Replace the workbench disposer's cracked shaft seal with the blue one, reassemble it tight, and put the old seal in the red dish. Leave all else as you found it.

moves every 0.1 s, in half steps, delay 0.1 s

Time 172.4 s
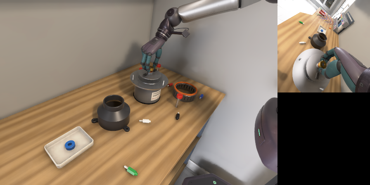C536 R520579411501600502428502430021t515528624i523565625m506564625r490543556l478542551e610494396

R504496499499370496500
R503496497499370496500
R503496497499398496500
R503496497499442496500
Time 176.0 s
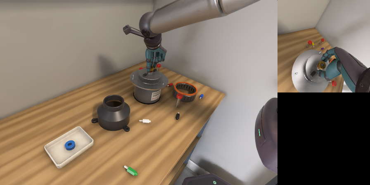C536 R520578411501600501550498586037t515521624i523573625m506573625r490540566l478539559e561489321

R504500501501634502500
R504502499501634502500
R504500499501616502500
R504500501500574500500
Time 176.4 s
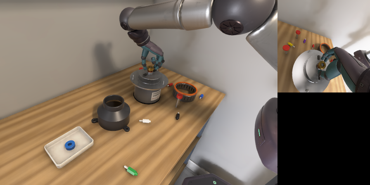C536 R520578411501600502598499522037t515521624i523573625m506573625r490540566l478539559e550505333

R504498501498534501500
hold
hold
hold
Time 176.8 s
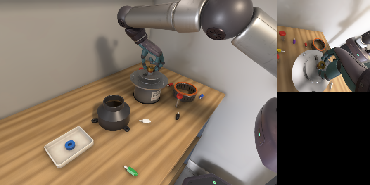C536 R520578411501600501600499499037t515521624i523573625m506573625r490540566l478539559e549511342

hold
Rt500503500i500497500m500497500
R504500501500498500500t500511500i500489500m500489500
R504500501500496500500t500511500i500489500m500489500
R504498501500494500500t500508500m500493500
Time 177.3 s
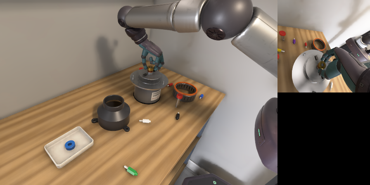C536 R520578411501600501600499500026t515526624i524567625m507567625r490540566l478539559e549511342

R504498501500486500500t500503498i500502499m500502499
R504498501500472500500t501511496i499500498m499499497r500501498l501501498
R504498499500438500500t501519494i499496498m499495497r500500497
R504498499500402500500t501518495l501501497
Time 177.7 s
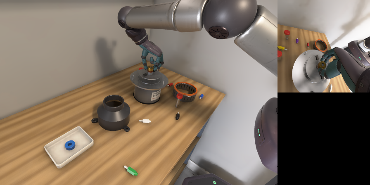C536 R520578411501600501599499512024t516527624i523565624m506565624r490540565l479539558e549509340

R506496498499378498500t500518495i499492498m500493498r500500497
R506496500499370498500m500492498r500500497l500500498
R506496500499368498500m500493498r500500497l500500498
R506496500499368498500r500500497l500500498
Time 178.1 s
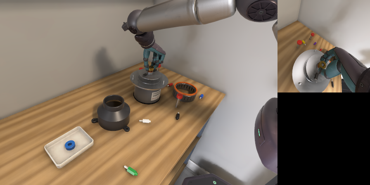C536 R520578411500600501567499575022t517528624i523565624m506564624r490540561l479540555e554497325

R506498500501366498500l500501498
R504498501501368498500t499518495r500501497l500501498
R506498500499380498500
R506500500500392500500t498518495l500501498
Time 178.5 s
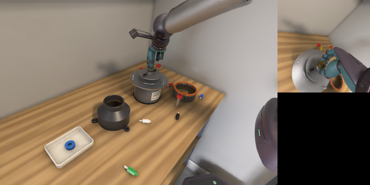C536 R520578411501600501491499600022t517528624i523565624m506564624r490540558l479541553e568481323

R504500501500402500500r499501499
R504500501500414500500e593460612
R505498503500426500500
R505500503498432501500t498517495r500501499e584488610
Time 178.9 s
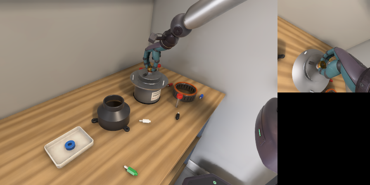C536 R520578411502600501438500578022t516528624i523565624m506565624r490541557l478542551e585470341

R505500503498432501500
R505500503498430501500e585512612
R505498503498428501500
R504498501498426501500e575534605
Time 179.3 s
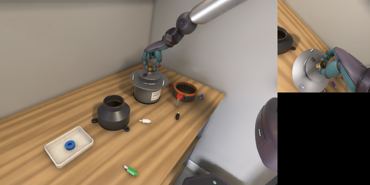C536 R520578411502600502411501546022t516528624i523565624m506565624r490542556l478542551e600469360

R502498501498412501500
R502498501498394501500e560570619
R503498503496378501500
R503498503496370501500
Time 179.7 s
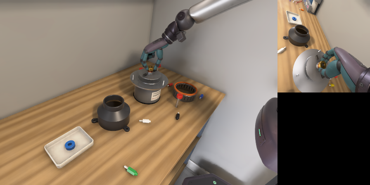C536 R520578411502600502400502491022t515528624i523565624m506565624r490542556l478542551e612477379

R503498503496368501500
R502498501498368499500
R502498501498368499500
R502498499499368498500
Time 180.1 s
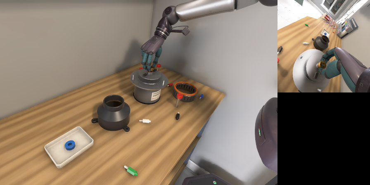C536 R520578411501600502438502422022t515528624i523565624m506565624r490542556l478542551e610494396

R502498499498368499500
R502498499499368496500
R502492499499400496500
R501484498499444496500
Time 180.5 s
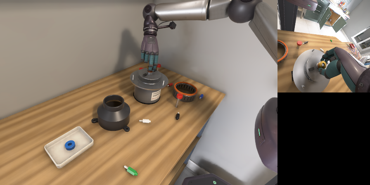C536 R520578411500600502514502401022t514528624i523564624m506565625r490542556l478542551e592509399

R501476498499480498500
R501474498
R502478499
hold
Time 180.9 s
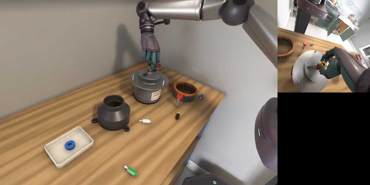C536 R520574411501600502529501404021t513529624i523564624m506566625r490542556l478542551e586512396

hold
hold
R490480503500514500500
R473466507500532500500
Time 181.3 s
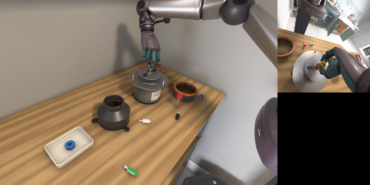C536 R520573411501600502528501404021t513529624i523564624m506566625r490542556l478542551e585511396

R443482519501564502500
R418516527501590502500
R402548536502610501500
R398564539502616501500t503517495m500491497r500501500
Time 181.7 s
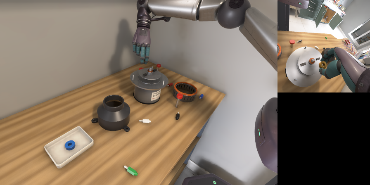C536 R509572415501600501488501401021t513529624i523564624m506566625r490542556l478542551e583514395

R400576538503614503500
R406584537501608504500
R408586536503606503500
R408588534503604503500
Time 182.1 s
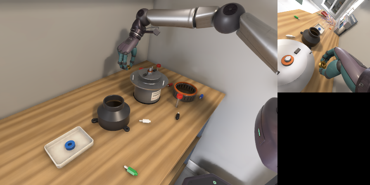C536 R491586422502600501427502432021t513529624i523564624m506566625r490543556l478542551e582519397

R408590534503604505500
R413590533503598505500
R436594525503574503500
R460594514503546503500
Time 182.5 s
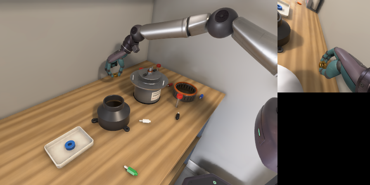C536 R475602428502600500401502487021t513529624i523564624m506566625r490543556l478542551e576523394

R483584506502522501500
R497564505
R502538501
Rt504517495i499493498
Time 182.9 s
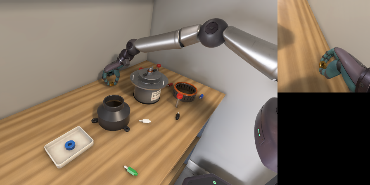C536 R471616429501600501400501501021t513529624i523564624m506566625r490543556l478542551e570531391

R502502499502500501500
hold
hold
Rt502513497i499494499m500494498
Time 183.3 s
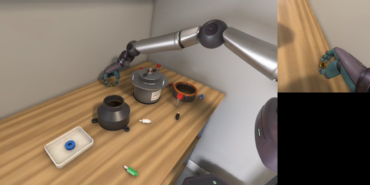C536 R471617429501600502400501501021t515529624i523564624m506566625r490543556l478542551e570532392

Rt500504499i500498499m500498499
Rt500499500i500501500m500501500
Rt500497500i500503500m500503500
Rt500495500i500505500m500505500
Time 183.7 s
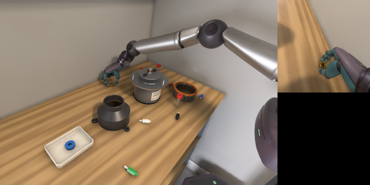C536 R471617429501600502400501501023t514528624i523565624m506567625r490543556l478542551e570532392

Rt500491500i500509500m500507500r500499502l501498502
Rt501491501i500510501m500507501r500498506l501497503
Rt501491500i500510501m500506500r500499504l500498505
R504498499t501494500i500508501r500499503
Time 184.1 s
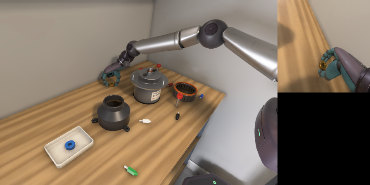C536 R471617429501600502400501501038t515520624i523573625m506573625r490541560l479539554e570532392

R503480497t500497500i501506501m501503500r500500502l500500503
R505456497t500502501i501505501m501499501l501499502
R518424491500504500500t500504500i500497500m500498500r500500502l501499502
R536406487500506500500i500494500m500497500r500500502l501500502
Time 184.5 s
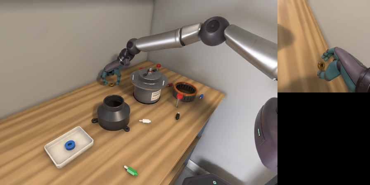C536 R471614429501600502400501501047t515516624i524580626m507576625r490541562l478539557e571530392

R555396480500508500500t500502500r500500502
R566396475501510502500m500499500r500500502
R575398470499512502500l500500501
R579404469499514502500r500499501
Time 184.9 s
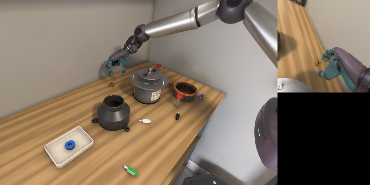C536 R481595425500600502400500507039t515520624i524574626m506574625r490541565l479539559e579509391

R585410468498514501500
R590416466500514500500
R598426462500516500500
R603436461501516502500
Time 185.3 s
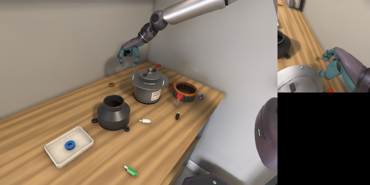C536 R496579420499600502401499516039t515520625i524574626m506574625r490540566l479539560e593489384

R607450460501518502500
R606464462500518500500
R585492468498514501500
R558518477498508501500
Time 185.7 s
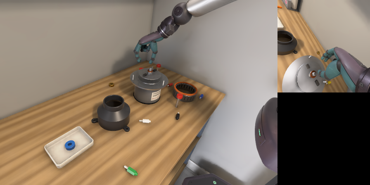C536 R515571413498600503404497527039t515520625i524574626m506574625r490540566l479539560e607474373

R530524488
R514514496500502500500
hold
hold
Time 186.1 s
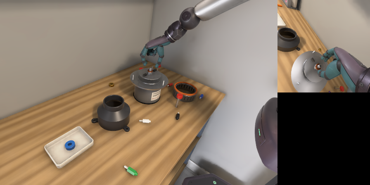C536 R520574411498600502404497529039t515520625i524574626m506574625r490540566l479539560e612471371

hold
R502518501
R502538501
R502552501
R502548501
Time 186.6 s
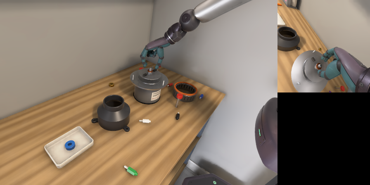C536 R520577411498600502405497530039t515520625i524574626m506574625r490540566l479539560e611472372

R502532501
R502514499
hold
hold
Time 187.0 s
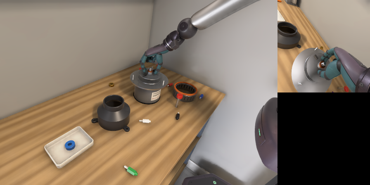C536 R520583412498600502405497530039t515520625i524574626m506574625r490540566l479539560e609475376

Rt500512500i500487500m500488500
hold
Rt500513500i500487500m500488500
Rt500506499i499497499
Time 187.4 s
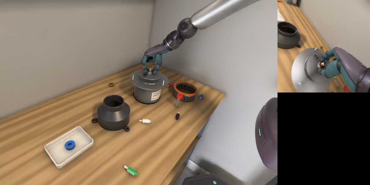C536 R520583412498600502405497530023t515527625i524565626m506563625r490540566l479539560e609475376

Rt501506498i499494498m500499499
Rt502516495i498490497m500495497r500501498l500501498
Rt503525491i498485495m499491495r500500497l501500497
Rt503527491i497484495m499490496
R501496498t503526491m499490496r500500497l501501497
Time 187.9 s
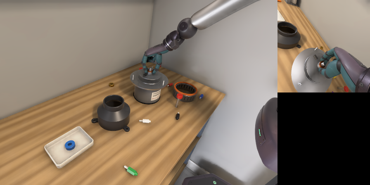C536 R520583412498600502405497530019t515528624i525564626m506561625r490541564l479539558e609475376

R501484498i497483494r500500497l501500497
R501468498
R501452498r500500497l500500498
R501444498
